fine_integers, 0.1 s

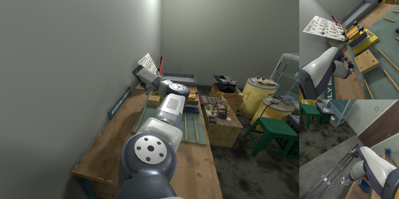R 624 1 274, 0 0 -100, 100 0 0, 96, tips 15 -12 123, 21 106 124, 4 106 125, -13 107 122, -28 104 102. L 143 912 112, 3 2 -100, -33 -94 -3, 6, tips 16 -31 125, 15 -61 126, 7 -44 67, -10 -42 59, -22 -41 54. Base. Head 83 31. Camera 60 89 553, 10 85 -52, 99 -12 0
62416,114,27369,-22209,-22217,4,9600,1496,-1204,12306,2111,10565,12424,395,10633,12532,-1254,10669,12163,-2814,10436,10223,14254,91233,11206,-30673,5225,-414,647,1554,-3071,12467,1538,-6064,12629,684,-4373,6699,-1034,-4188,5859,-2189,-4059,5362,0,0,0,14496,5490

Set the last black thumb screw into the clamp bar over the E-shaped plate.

62446,104,27355,-22207,-22215,5,9600,1492,-1200,12307,2112,10562,12425,393,10631,12533,-1256,10666,12164,-2815,10434,10224,14691,91082,11232,-30722,5232,-905,0,1594,-3857,12267,1662,-5244,12407,675,-4361,6755,-1050,-4207,5832,-2149,-4057,5395,11,3,-1,14491,5491
